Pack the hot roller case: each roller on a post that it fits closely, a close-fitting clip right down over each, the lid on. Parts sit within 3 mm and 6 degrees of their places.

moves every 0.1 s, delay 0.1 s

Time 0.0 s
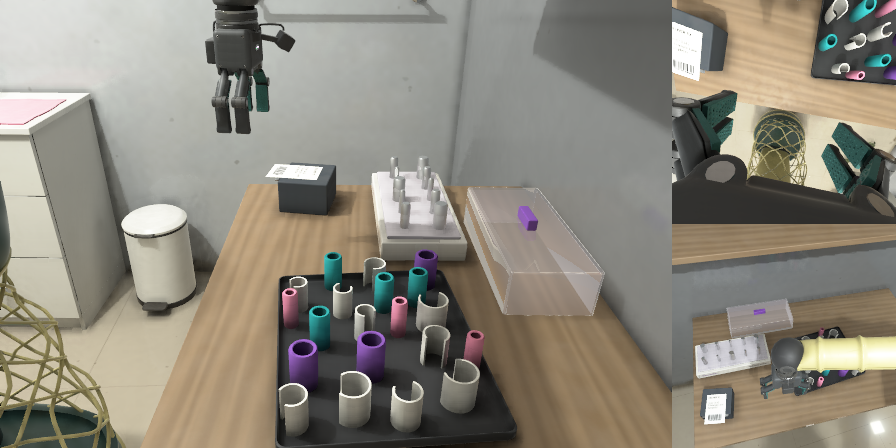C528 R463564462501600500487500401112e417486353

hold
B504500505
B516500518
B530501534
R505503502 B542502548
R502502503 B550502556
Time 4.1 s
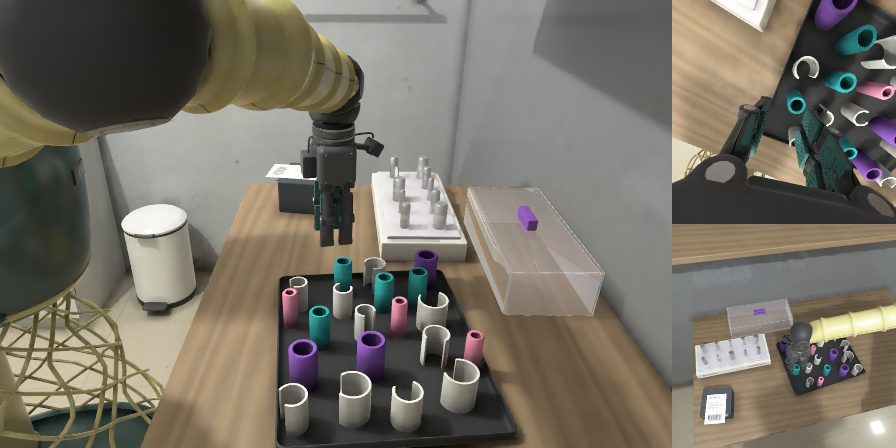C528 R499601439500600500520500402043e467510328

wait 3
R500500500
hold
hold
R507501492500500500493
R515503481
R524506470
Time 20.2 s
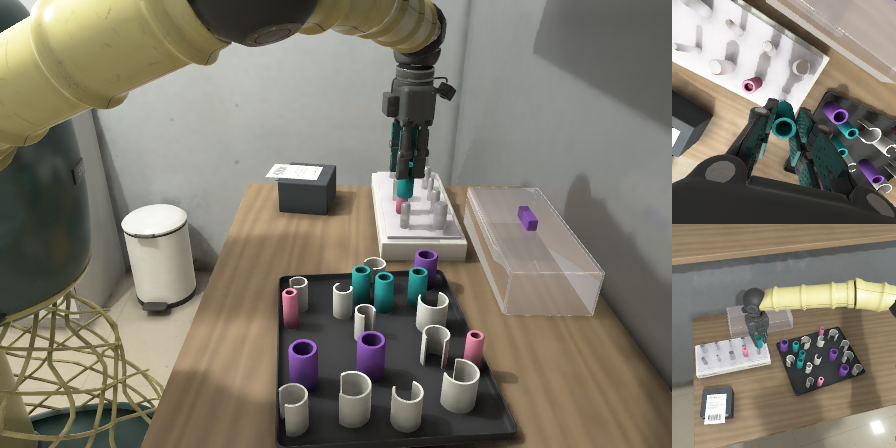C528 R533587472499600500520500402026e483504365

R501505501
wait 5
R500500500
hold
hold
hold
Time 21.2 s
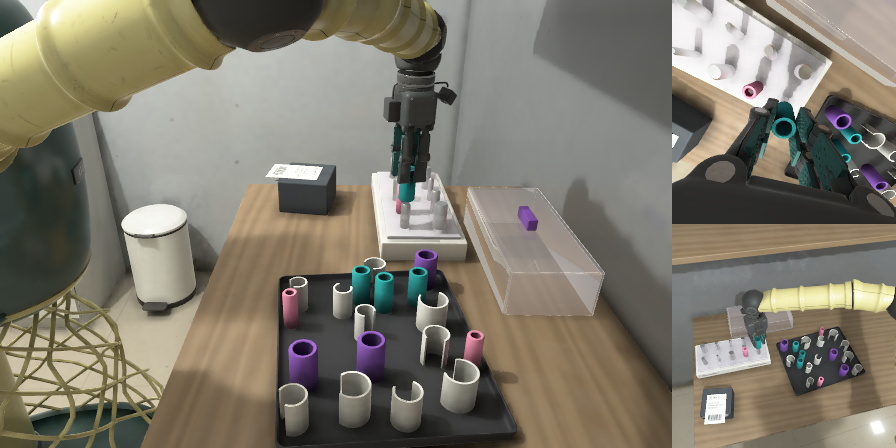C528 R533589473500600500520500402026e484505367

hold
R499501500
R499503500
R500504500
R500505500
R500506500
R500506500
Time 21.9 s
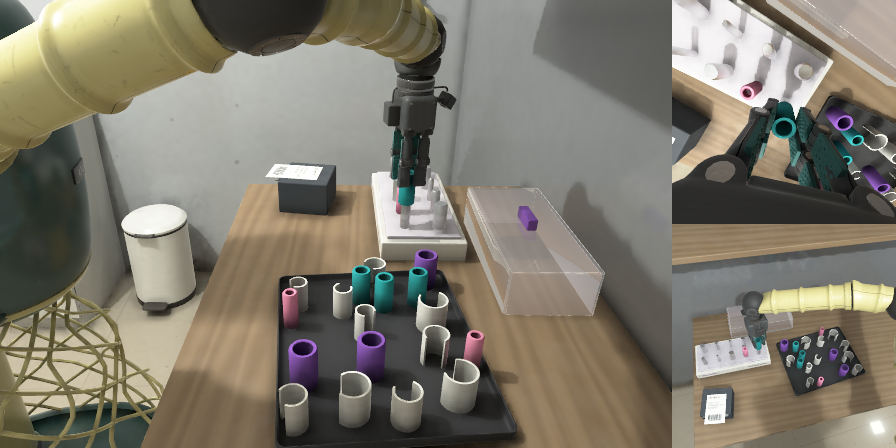C528 R533591473500600500520500402026e484506367

R500504500
R499502501
hold
hold
R500507500
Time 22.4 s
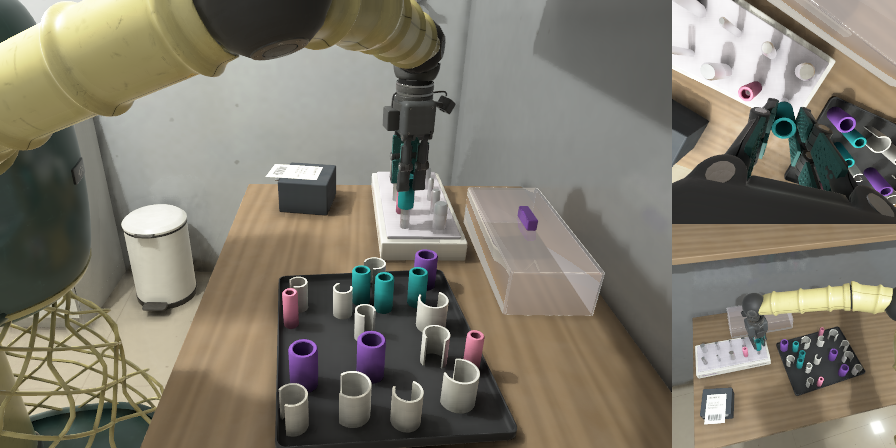C528 R533593473500600500520500402026e484507367

R500515500
R500520500
R499520500
R499516501
R499511501
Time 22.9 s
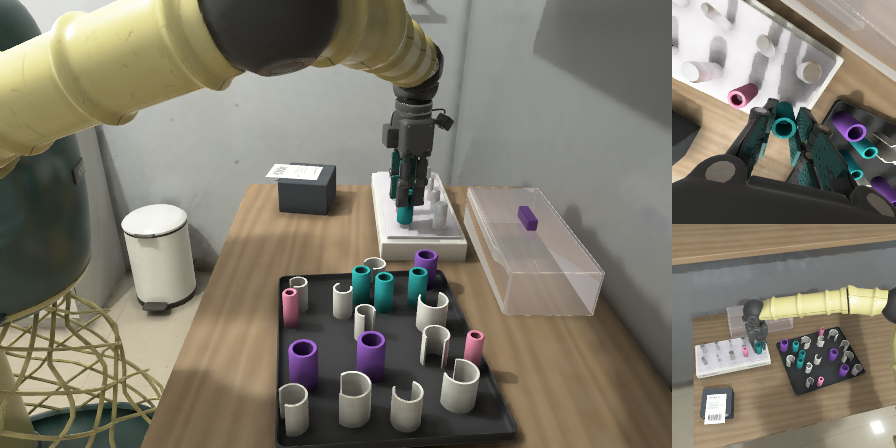C528 R533601473500600500520500402026e486510367

R499506500
R499502500500500500515
R500500500500500500510
R500500500
hold
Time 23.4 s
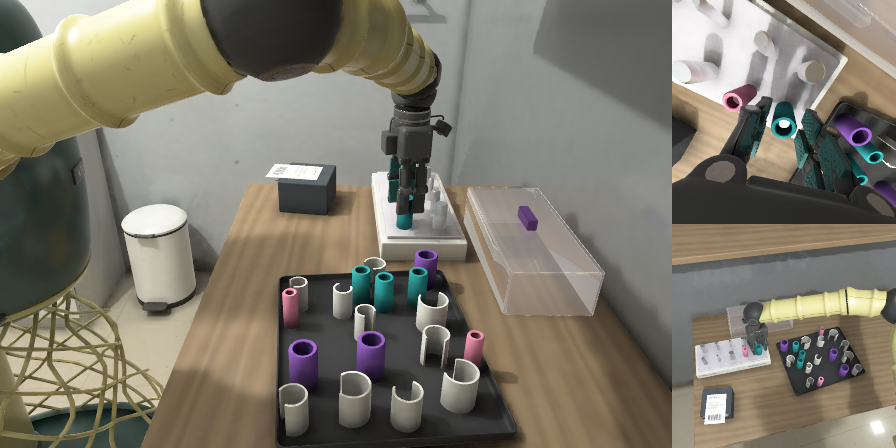C528 R533604473500600500519500402038e486511368

hold
R500495500
R500490500
R500485500
R499483498
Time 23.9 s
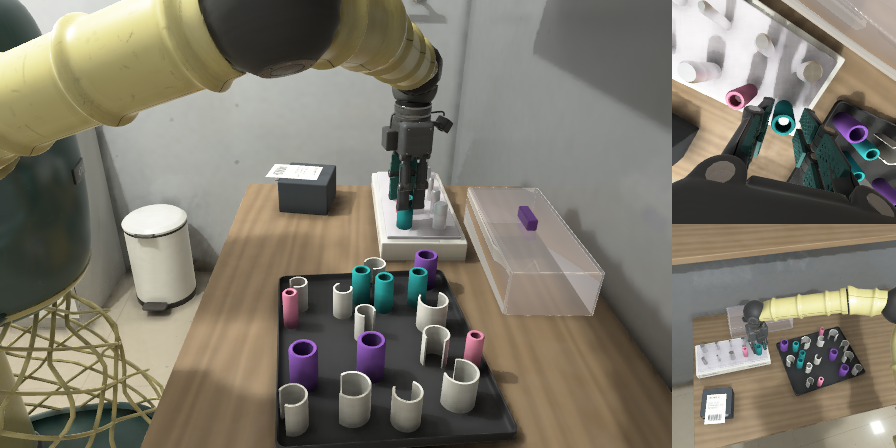C528 R533601473500600500520500402037e486511367

R496481487
R493482473500501500514
R490488460500502500500
R488495452500502501500
R488499450500502501500
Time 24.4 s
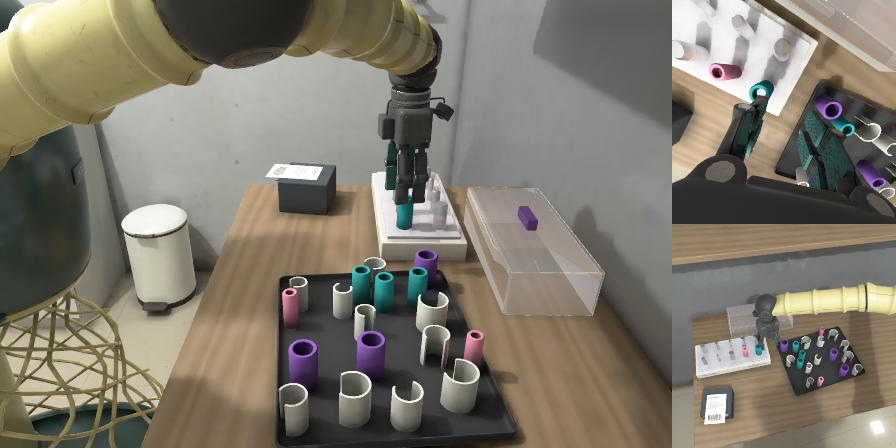C528 R531593462501600500518500402051e481506356

R488499449
R487500449499502500500
R487500450
R488499451500502501500
R488500450499502501500
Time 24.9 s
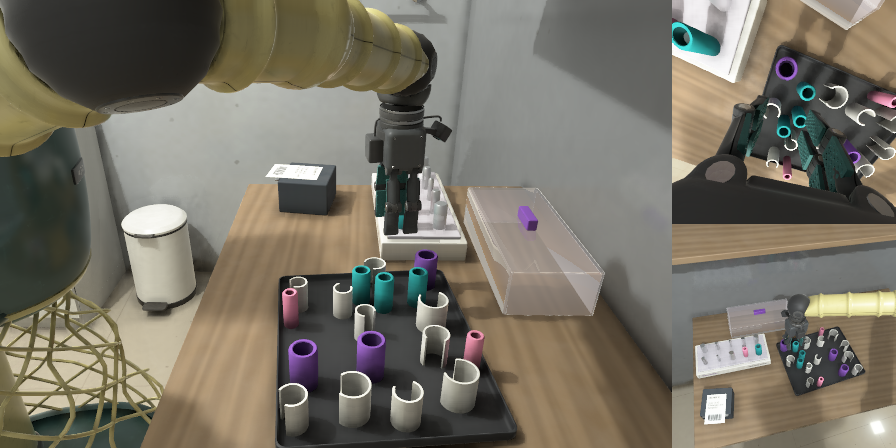C528 R523593432501600500515500401051e468508331

R488500449499502500500
R488500450499502500500
R488499450499502501500
R487501450500502501500
R488507452500502500500
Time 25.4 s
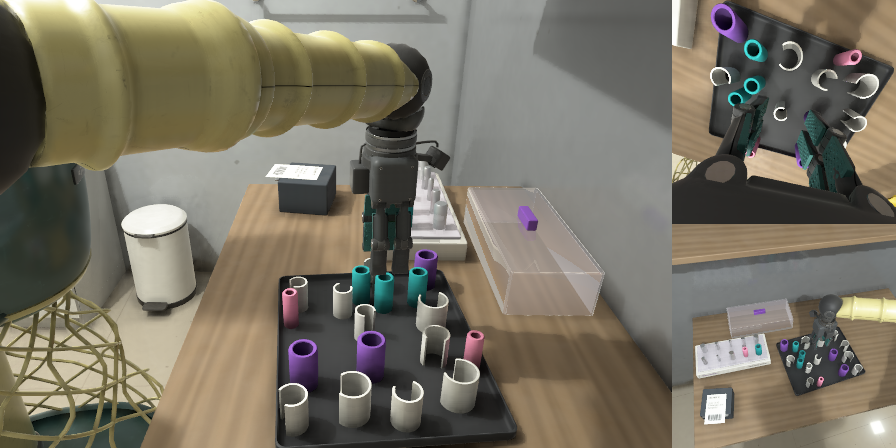C528 R517593407500600500511500401051e452514308

R489515456499502500500
R493523468
R496528482499501501500
R498524493
R499515498499501500500
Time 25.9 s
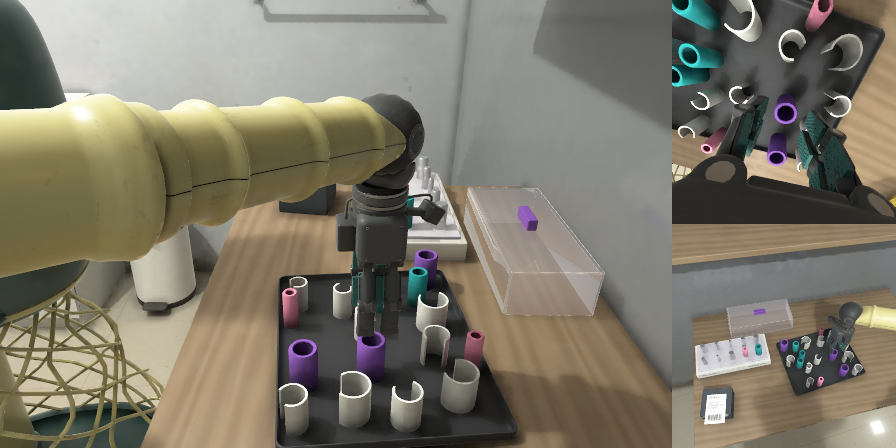C528 R512604387500600500508500400051e439524294

R499507500
R500503501
hold
hold
hold
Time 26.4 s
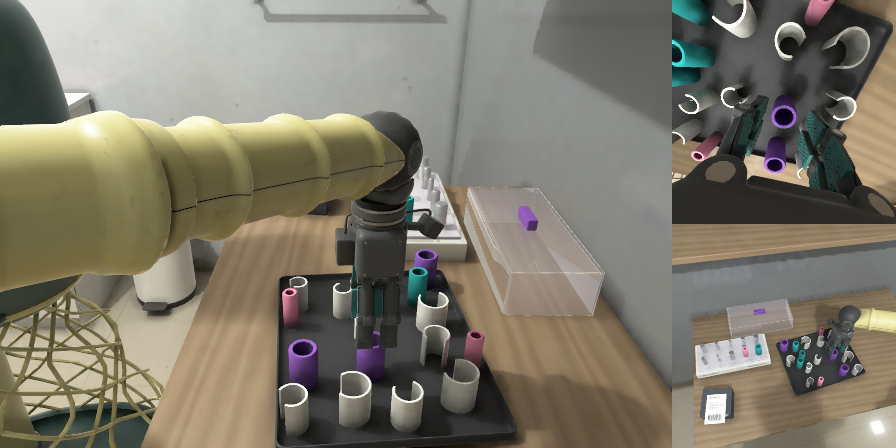C528 R512607386500600500507500400051e439525294

R499510500
R499520500
R499521500
R500515501
R500508501
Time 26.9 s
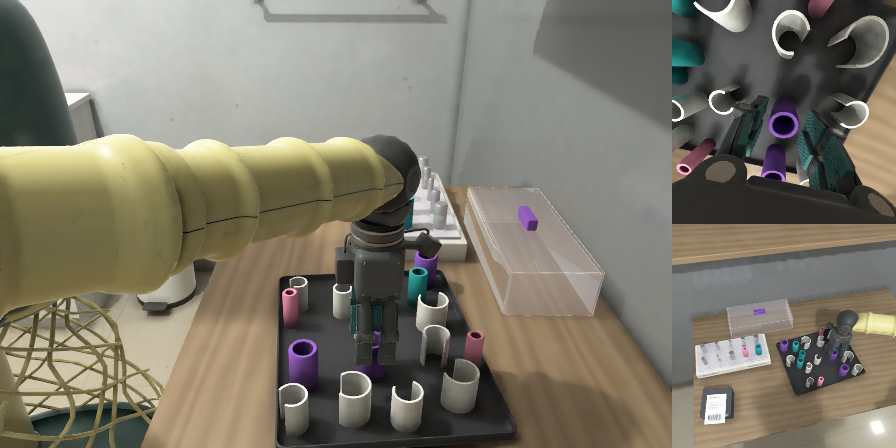C528 R512614386500600500507500400051e440527294

hold
hold
hold
R499499500500500500474
hold
hold
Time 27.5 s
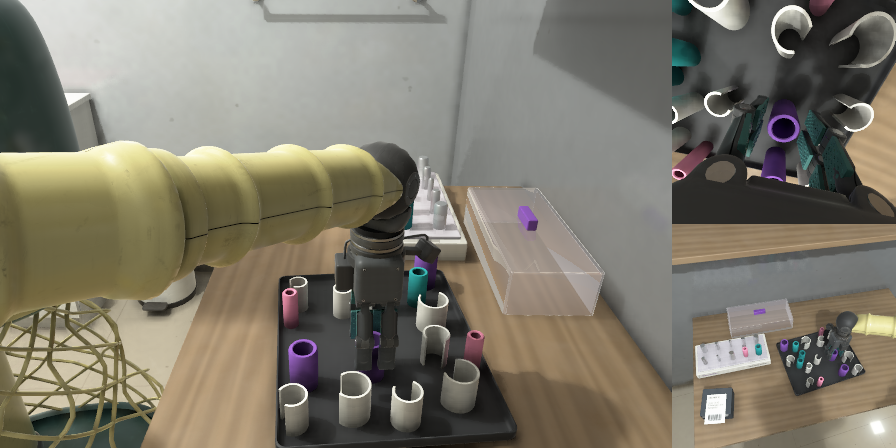C528 R512615386500600500507500400046e441527295

R500500501
hold
hold
R500494501
R500483501
R500468501
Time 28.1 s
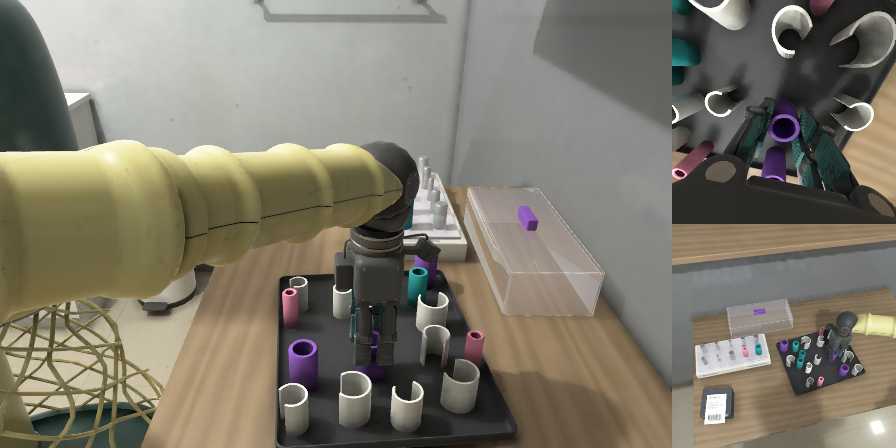C528 R512615386500600500507500400034e441527295

R500455501
R502450506500500500500
R506452515e505483509
R511460526
R516472537
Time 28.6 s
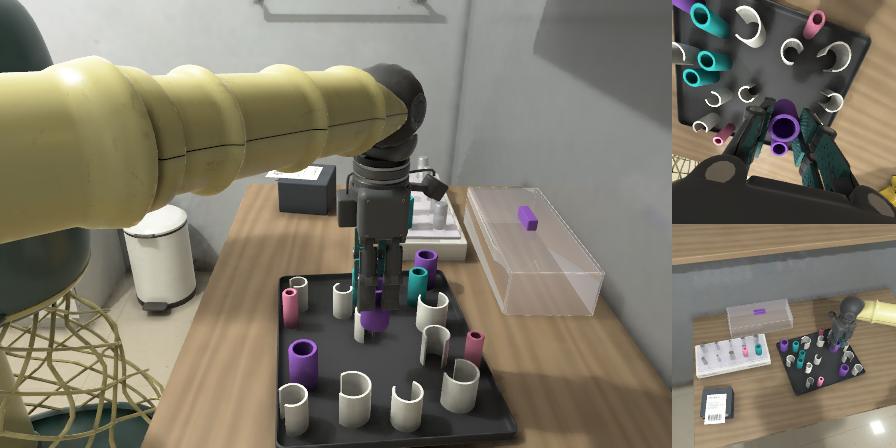C528 R513592389500600500507500400034e439520296

R519484545
R520493548
R521498549
R521501549
R521501549
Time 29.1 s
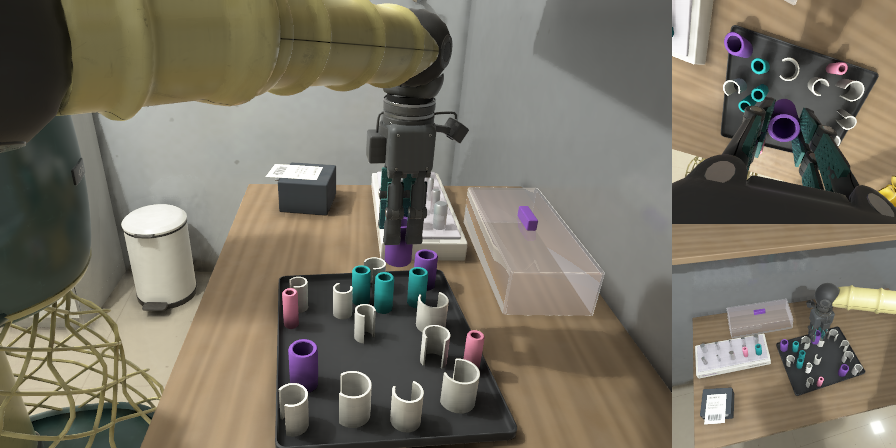C528 R522584410499600499507499400034e456508315

R521500549
R521500549
R521501549
R521500549
R521500549
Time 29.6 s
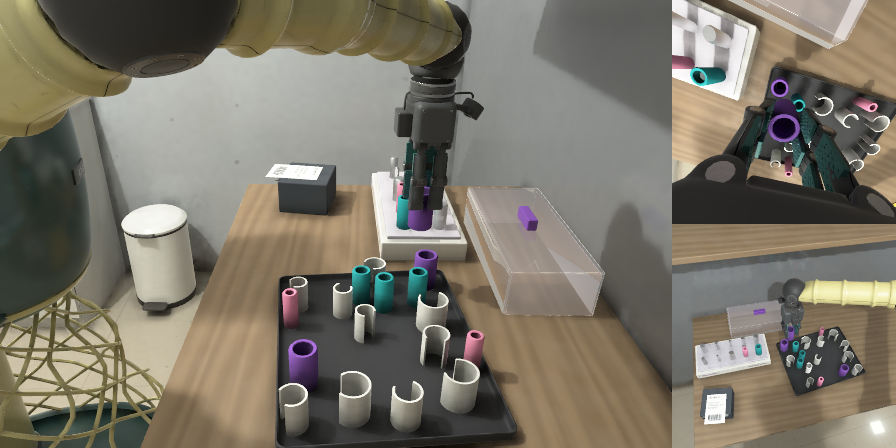C528 R535584439499600499507500400034e472504340

R521500549
R521501548
R520504545
R517507538
R512509527
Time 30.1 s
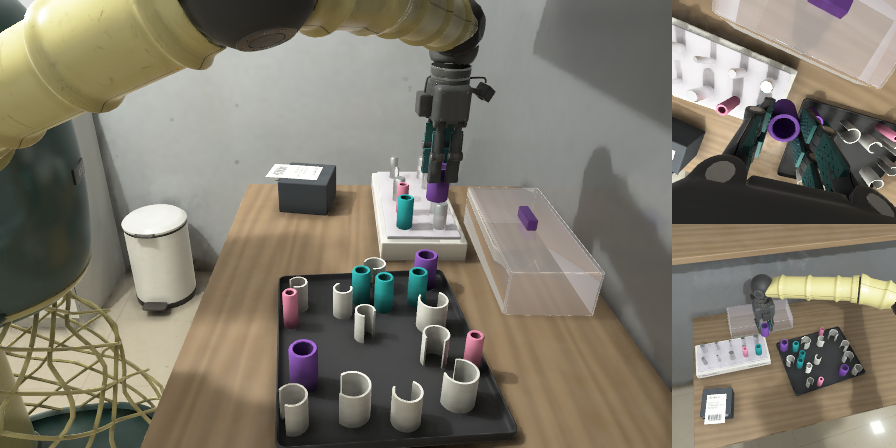C528 R546584465499600499507500400034e483505365

R507510514
R503508505
R501505501
R500503500
hold
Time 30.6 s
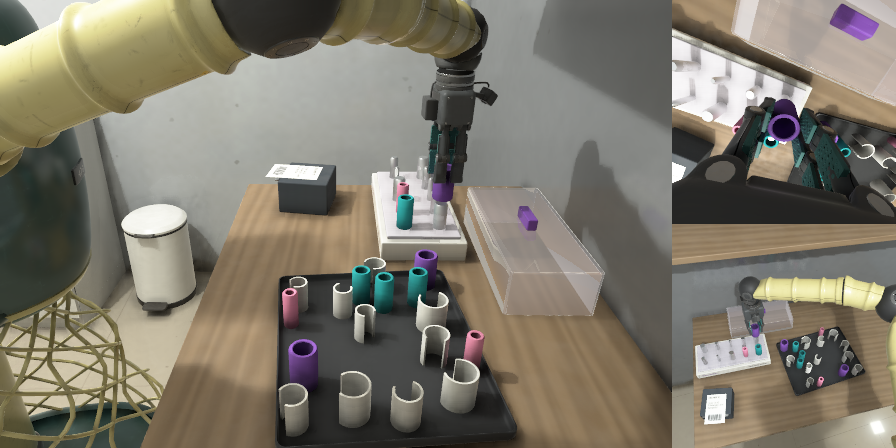C528 R550588473500600500507500400034e486508373

hold
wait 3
R499500500
R498502500
R499504500
R499505500
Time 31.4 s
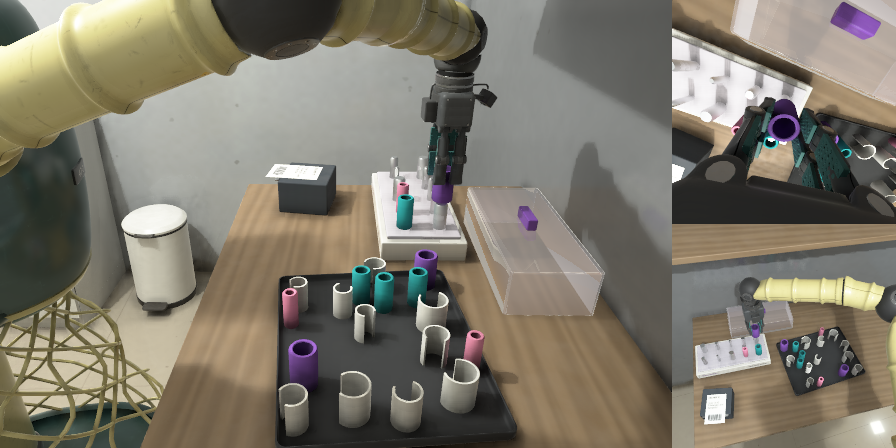C528 R550589472500600500507500400034e486508373

R500505500
R500505500
R500505500
R499504500
R499501500
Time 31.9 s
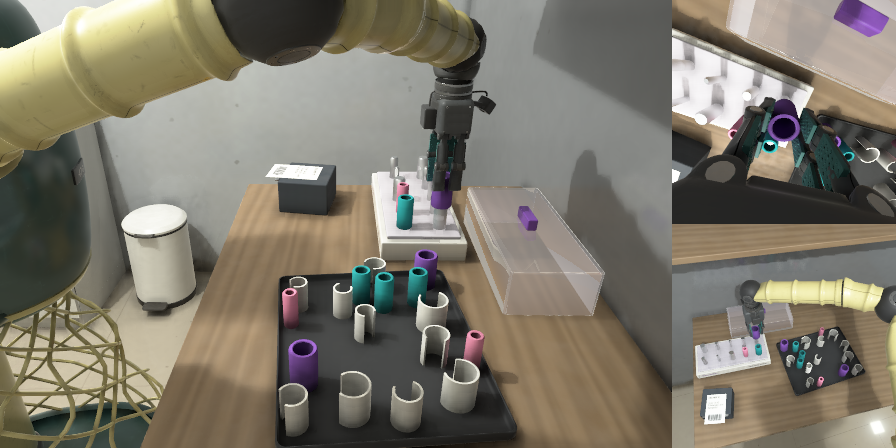C528 R550592472500600500507500400034e487509373

hold
hold
R499507500
R500515500
R500520500
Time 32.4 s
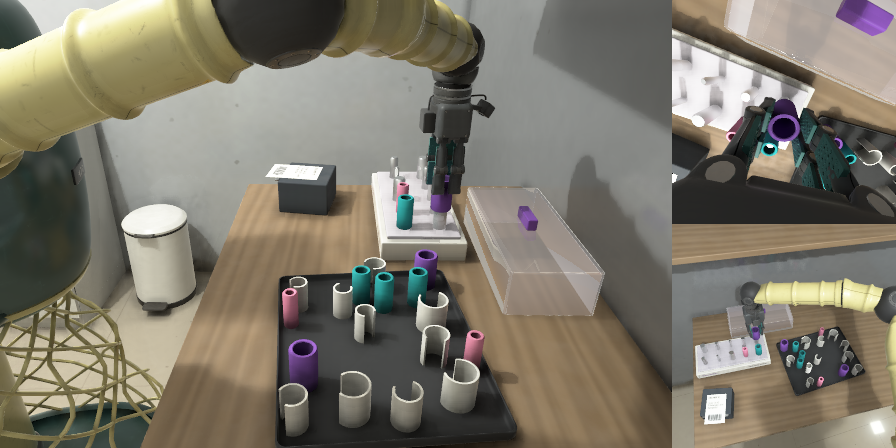C528 R549595472501600500507500400034e487510373

R500521501
R499517501
R499511500
R500505500
R500502500500500500514
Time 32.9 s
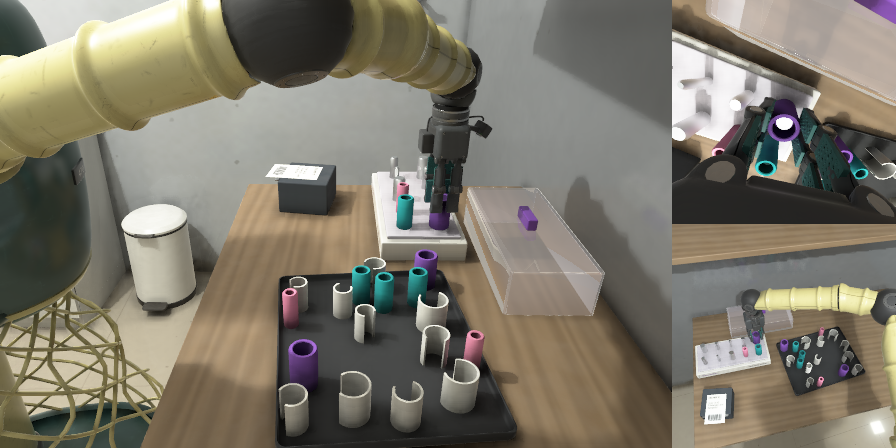C528 R550603472500600500507500400034e489514374

R500500500500500500511
hold
hold
R499499500
R499495500
R500490500
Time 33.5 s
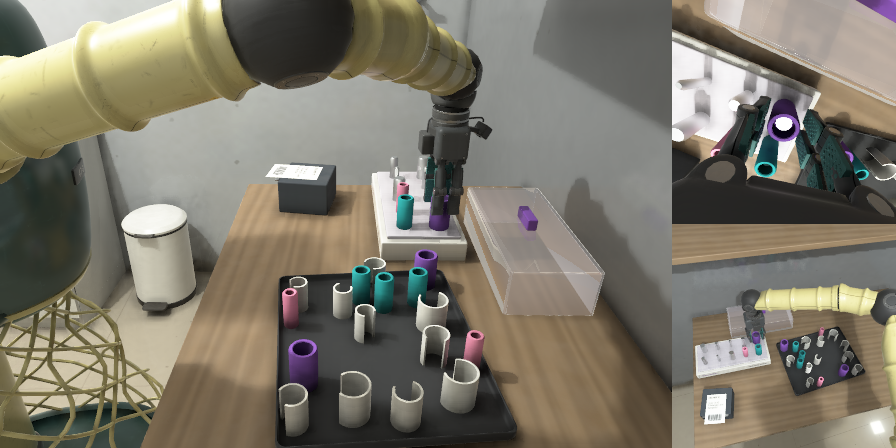C528 R550604472500600500507500400045e489514374

R500485500
R499482499
R492481489
R484481477500500500506
R478487466
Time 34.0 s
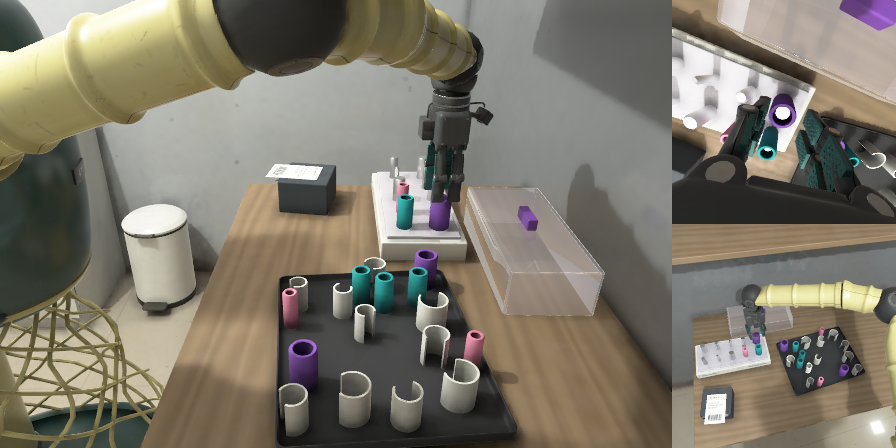C528 R548596471500600500507500400045e487510371

R474494460
R472500458
R471500457
R471500458
R471499458
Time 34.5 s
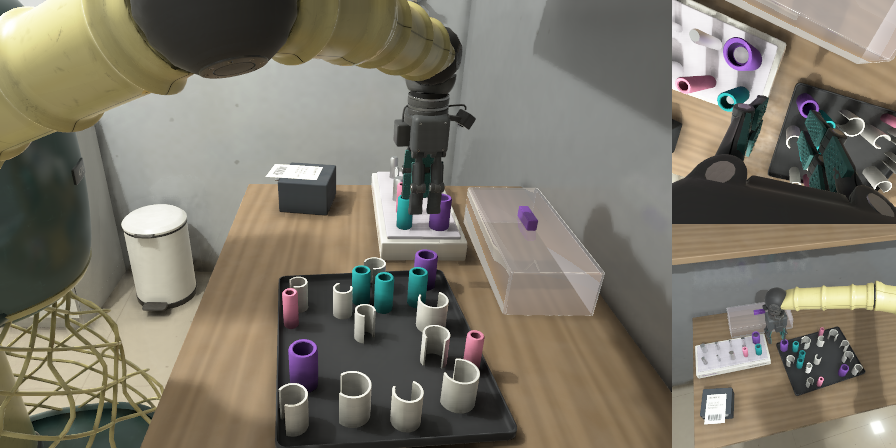C528 R536593452501600500507500400051e477507348

R472500457
R472500457
R472500458
R471500458
R471500457
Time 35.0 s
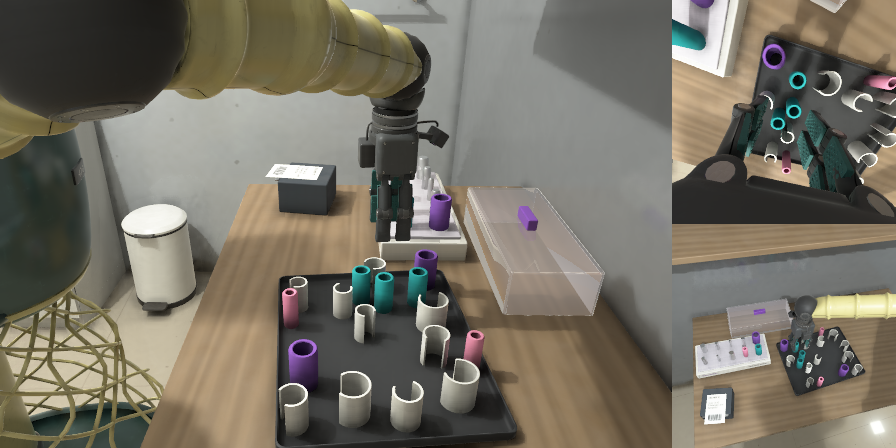C528 R521592429501600501507501400051e463508323

R471500457
R472500457
R472500458
R472500458
R472502458
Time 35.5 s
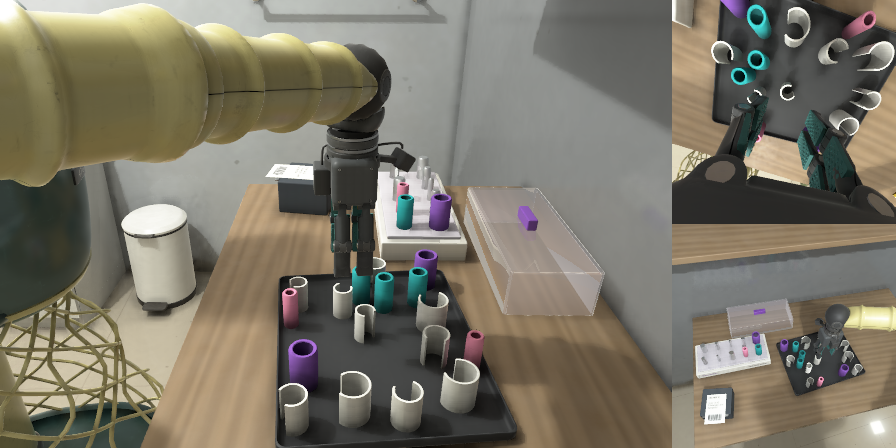C528 R504593403501600501507501400051e444515301

R473508459
R476516463
R482524474
R490528486
R496524494
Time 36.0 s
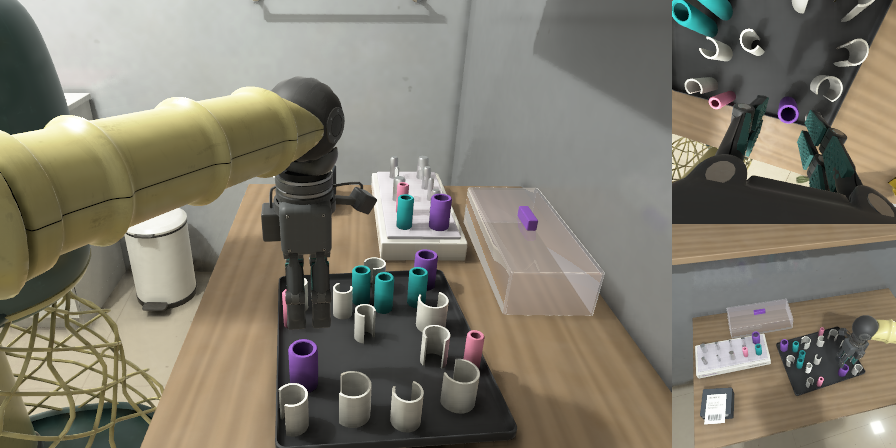C528 R491599384501600501507501400051e424530284

R498515498
R499507500
hold
R500500501
hold
